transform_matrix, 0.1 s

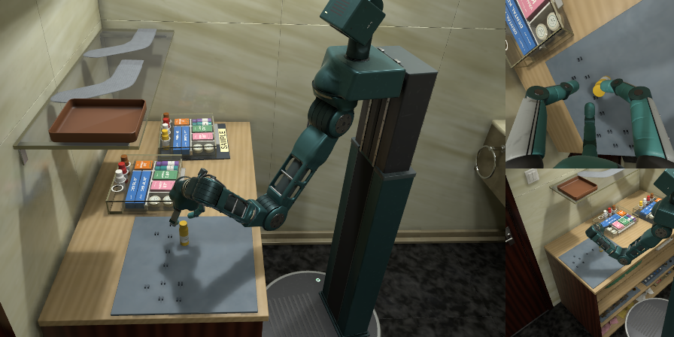R 528 -4 127, 16 -36 -92, -36 85 -39, 40, tips 0 -28 152, 24 14 152, -25 14 153. Base. Camera 592 1033 1014, -22 -79 -57, -97 24 4
matrix: -0.919 -0.362 0.157 0.528 -0.395 0.847 -0.357 -0.004 -0.004 -0.390 -0.921 0.127; gripper: 0.040; thumb: 0.000 -0.028 0.152; index: 0.024 0.014 0.152; middle: -0.025 0.014 0.153
base: 0.000 0.000 0.000

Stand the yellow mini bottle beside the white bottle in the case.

matrix: -0.922 -0.355 0.154 0.529 -0.387 0.850 -0.358 -0.005 -0.004 -0.390 -0.921 0.121; index: 0.025 0.014 0.153
